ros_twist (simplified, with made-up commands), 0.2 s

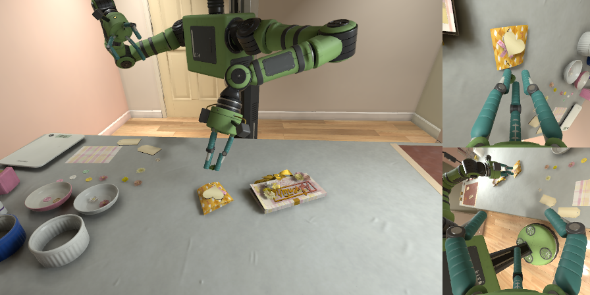R 406 -20 302, -1 78 -62, 96 -17 -22, 102. L 441 405 65, 49 6 -87, 85 19 50, 22. Camera 753 814 412, -56 -66 -50, -74 67 -4

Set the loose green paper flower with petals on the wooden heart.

right_twist: {linear: {x: 0.000, y: 0.000, z: 0.000}, angular: {x: 0.00, y: 0.00, z: 0.00}}
right_gripper: {position: 0.102}
left_twist: {linear: {x: 0.085, y: 0.120, z: -0.054}, angular: {x: -0.12, y: 0.05, z: 0.14}}
left_gripper: {position: 0.022}
